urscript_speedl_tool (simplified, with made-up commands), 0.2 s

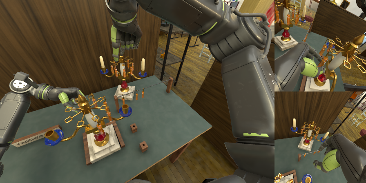R -62 149 355, -25 97 7, 26 0 97, 19, tips 15 23 124, 15 71 126, 6 43 74, -10 40 66, -22 39 59. L -230 344 275, 64 52 -56, -66 1 -75, 5, tips 15 -32 124, 16 -61 125, 7 -45 62, -10 -43 56, -22 -42 51. Base. Head -15 42. Camera 570, 0 67 74, 100 0 0

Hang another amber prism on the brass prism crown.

right: speedl(in_tool([0.000, 0.000, 0.000, 0.00, 0.00, 0.00]), a=5)
right: rq_move(205)
right: set_thumb([0.000, 0.000, 0.000])
right: set_index([0.000, 0.000, 0.000])
right: set_middle([0.000, 0.000, 0.000])
right: set_ring([0.000, 0.000, 0.000])
right: set_little([0.000, 0.000, 0.000])
left: speedl(in_tool([0.000, 0.000, 0.000, 0.00, 0.00, 0.00]), a=5)
left: rq_move(219)
left: set_thumb([-0.001, 0.037, 0.001])
left: set_index([-0.001, -0.036, 0.001])
left: set_middle([0.000, 0.003, 0.013])
left: set_ring([0.001, 0.002, 0.008])
left: set_little([0.000, 0.000, 0.000])
set_base([0.000, 0.000, 0.00])
set_head([0.00, 0.00])
